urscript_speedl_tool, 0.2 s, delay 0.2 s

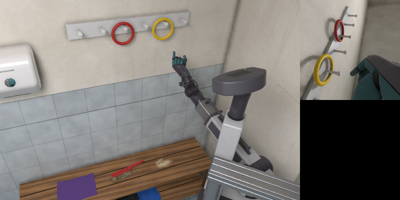R 202 754 1432, 8 -67 74, -82 -47 -34, 43, tips 15 5 122, 15 89 122, 7 37 87, -8 32 78, -18 32 70. Camera 1750, 2 61 79, 100 -3 0

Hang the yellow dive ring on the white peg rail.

speedl(in_tool([0.000, -0.002, 0.000, 0.00, 0.00, 0.00]), a=5)
rq_move(139)
set_thumb([0.000, 0.000, 0.000])
set_index([0.000, 0.000, 0.000])
set_middle([0.000, 0.000, 0.000])
set_ring([0.000, 0.000, 0.000])
set_little([0.000, 0.000, 0.000])
